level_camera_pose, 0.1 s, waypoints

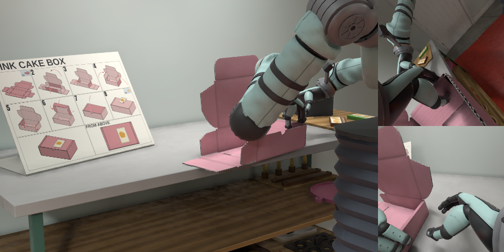R 306 311 1702, -48 64 -60, -69 14 71, 48, tips 13 9 104, 18 70 106, 3 70 105. L 285 336 1599, -6 100 6, -73 0 -68, 24, tips 13 -28 102, 17 -63 105, 4 -65 105. Base. Camera 385, 0 20 98, 100 2 0
R576578675452564440431514571048t500500500i500500500m500500500 L571584650494600506427500432024t500500500i500500500m500500500 B500500500

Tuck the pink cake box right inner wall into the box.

R576578675452563439430515570048 L571587649494600507426500433026t500501500i500499501m500498500
